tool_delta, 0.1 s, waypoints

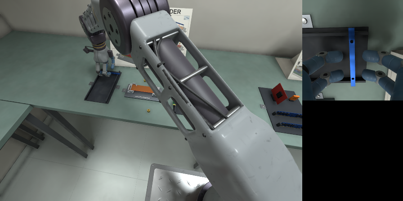R -235 521 572, 0 100 0, 17 0 99, 29, tips 18 -22 130, 18 23 130, -18 23 130, -18 -23 130. Camera 546, 0 81 59, 100 0 0

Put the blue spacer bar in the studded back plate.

R500500508500499499499t500500500i500497499m500496499r500504499
